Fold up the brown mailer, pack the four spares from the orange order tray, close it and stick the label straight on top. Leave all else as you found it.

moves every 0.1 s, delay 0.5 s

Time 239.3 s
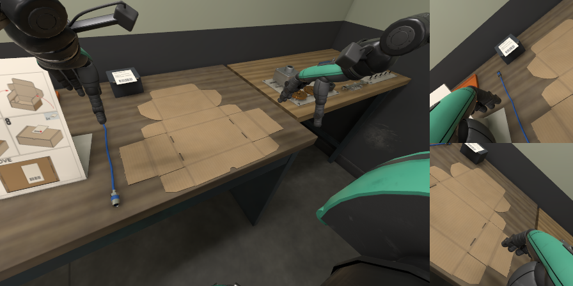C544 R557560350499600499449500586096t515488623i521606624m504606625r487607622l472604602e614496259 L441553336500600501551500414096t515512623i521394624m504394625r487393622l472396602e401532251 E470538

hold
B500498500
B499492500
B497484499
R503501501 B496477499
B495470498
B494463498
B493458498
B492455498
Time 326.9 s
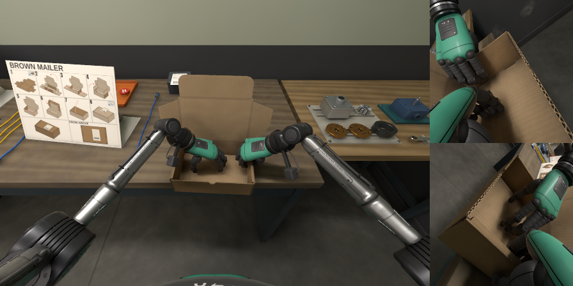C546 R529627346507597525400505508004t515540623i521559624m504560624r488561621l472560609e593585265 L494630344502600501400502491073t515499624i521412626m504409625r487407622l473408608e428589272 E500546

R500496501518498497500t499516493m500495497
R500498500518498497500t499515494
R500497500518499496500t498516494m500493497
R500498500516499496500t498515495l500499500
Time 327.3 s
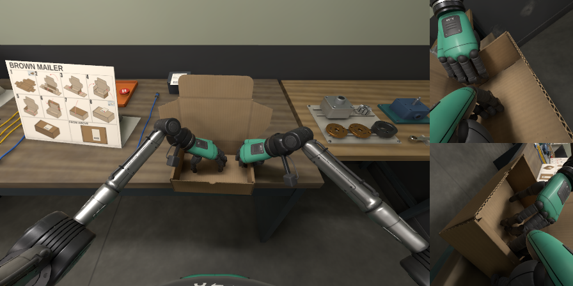C547 R529626346509592537401506508005t516539623i522559625m504559624r488561621l472559609e595586262 L494630344502600501400502490073t516499624i521411626m504409625r487407622l473408608e428589272 E500546

R500503501510499498500
R500508501t498514494
R500512501501500500500i499491497l500499500
R500516501
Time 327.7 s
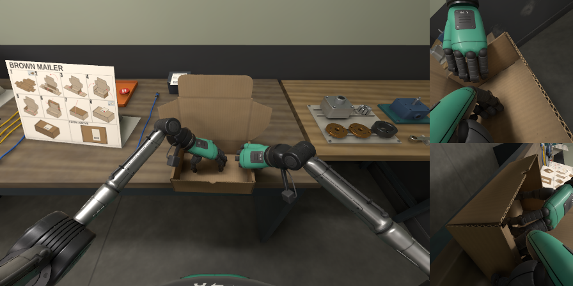C547 R529625347511579560401508508005t516540623i521559625m504560624r488560621l472559609e598587254 L494629344502600501400502490074t515499624i520410626m504409625r487407622l473408608e428589272 E500546

R501518501i500493498
R501518501
R501515501t504516494m500496498l500499500
R502514500
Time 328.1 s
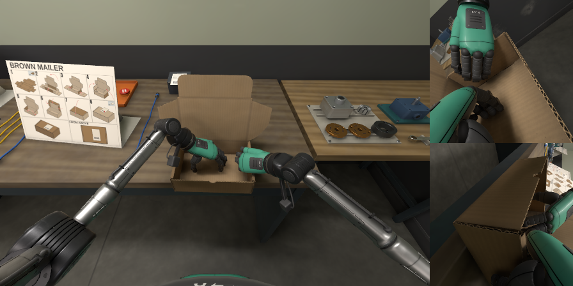C546 R528625348512570570401509508005t515539624i521559625m504559624r488560621l472558609e599588250 L494630344502600501401502490074t515498624i520410626m503408625r487407622l473408608e428589273 E500546

Rt506518493i499492497m500497500
hold
L499511498
R502509501 L499500498
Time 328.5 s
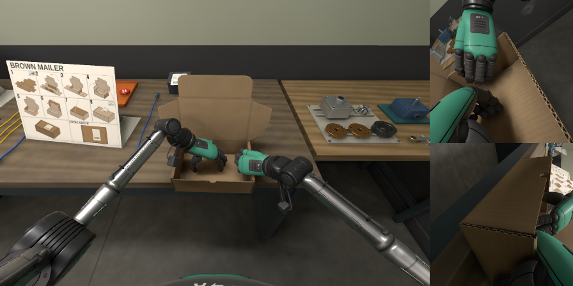C546 R528627348512569571401509508005t511538623i521558624m504558623r488560621l473557609e598588249 L494630345502600501401502490074t515498624i520410626m503408625r487407622l473408608e428589273 E500546

R502504501 L499486499
R501501500 L499467501
R501499500 L499454502t500501500e499493509
L497451501500498501500
R500500499 L495453502500495500500
R494500503 L489464504500490500500
